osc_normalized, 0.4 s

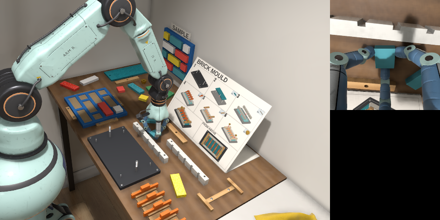R 468 -12 20, 0 0 -100, 41 91 -1, 37, tips 0 -27 147, 23 14 146, -22 13 146. Base. Camera -111 -809 844, 50 64 -58, 83 -56 9

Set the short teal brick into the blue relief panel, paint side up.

[-0.048, 0.109, 0.339, 0.000, -0.003, 0.062, 0.69, 0.000, 0.000, 0.000, 0.000, 0.000, 0.000, -0.008, 0.003, 0.004, 0.000, 0.000, 0.000]
